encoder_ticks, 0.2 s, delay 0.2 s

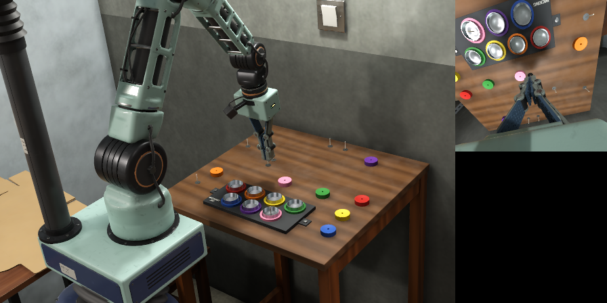R joints 0 23 6 117 -5 32 9, 490 37 92, 15 1 -99, -1 100 1, 1. Torso joints 341. Base. Camera -661 -924 882, 64 61 -46, 65 -76 -11
2053,2306,2118,3385,1989,2408,2150,1,341,0,0,2048

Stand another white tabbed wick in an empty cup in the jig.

2110,2185,2124,3584,2015,2336,2083,0,341,0,0,2048
